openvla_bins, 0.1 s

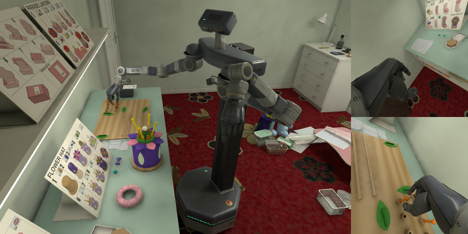R -457 -109 1743, 0 86 52, -64 40 -66, 13, tips 15 27 124, 15 66 126, 6 43 74, -10 40 66, -21 39 59. L 185 68 862, -1 85 53, 31 -50 81, 26, tips 15 -18 125, 15 -75 126, 6 -44 74, -10 -40 66, -22 -39 60. Base. Camera 1730, 0 -85 -53

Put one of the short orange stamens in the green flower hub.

128 132 130 128 128 128 24 128 131 128 128 123 127 128 128 128 128 128 128 128 128 128 128 128 128 128 128 128 70 128 128 128 128 128 128 128 128 128 128 128 128 128 128 128 128 128 128
